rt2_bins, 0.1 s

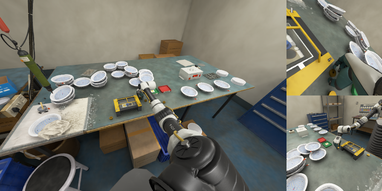R 575 -549 17, 0 0 -100, 100 -9 0, 20, tips 15 22 124, 15 72 125, 6 43 74, -10 40 66, -21 39 59. Base. Head -45 38. Camera 90 -66 643, 51 -55 -66, -70 -71 5

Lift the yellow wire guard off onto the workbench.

0 129 128 128 128 128 128 202 128 128 128 128 128 128 128 128 128 128 128 128 128 128 128 128 128 128 128 128
